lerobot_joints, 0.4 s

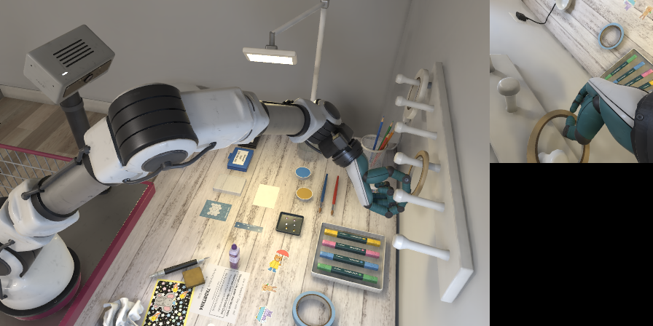R joints -6 46 44 87 83 -64 77, 997 180 309, 100 -1 -3, -3 -42 -91, 4, tips 18 31 107, 19 54 107, 6 46 63, -10 43 56. Camera 837 -423 900, -21 71 -68, 96 28 -1
{"j1.pos": -6.3, "j2.pos": 45.7, "j3.pos": 43.5, "j4.pos": 86.8, "j5.pos": 82.9, "j6.pos": -63.8, "j7.pos": 77.4, "grip.pos": 4, "thumb_x.pos": 17.5, "thumb_y.pos": 30.8, "thumb_z.pos": 106.7, "index_x.pos": 18.9, "index_y.pos": 54.1, "index_z.pos": 107.3, "middle_x.pos": 6.3, "middle_y.pos": 45.5, "middle_z.pos": 62.5, "ring_x.pos": -10.0, "ring_y.pos": 42.8, "ring_z.pos": 55.6}

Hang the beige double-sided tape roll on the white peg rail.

{"j1.pos": -6.3, "j2.pos": 45.7, "j3.pos": 43.5, "j4.pos": 86.9, "j5.pos": 82.9, "j6.pos": -63.8, "j7.pos": 77.5, "grip.pos": 6, "thumb_x.pos": 17.5, "thumb_y.pos": 28.3, "thumb_z.pos": 107.4, "index_x.pos": 18.9, "index_y.pos": 56.6, "index_z.pos": 107.4, "middle_x.pos": 6.3, "middle_y.pos": 45.6, "middle_z.pos": 62.5, "ring_x.pos": -9.9, "ring_y.pos": 42.1, "ring_z.pos": 56.2}
